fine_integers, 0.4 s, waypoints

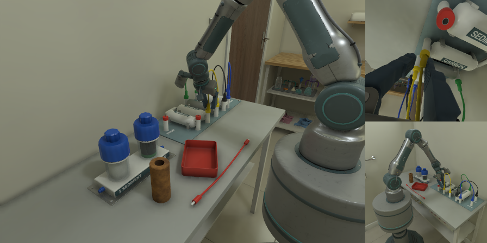R 545 53 97, 25 -43 -87, 88 47 2, 25. Base. Camera -206 664 508, 75 -48 -46, -54 -84 0
54548,5327,9664,13731,22856,-3433,2475,0,0,0

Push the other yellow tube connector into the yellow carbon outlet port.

54365,5817,9863,13737,22876,-3476,2476,1,-5,0
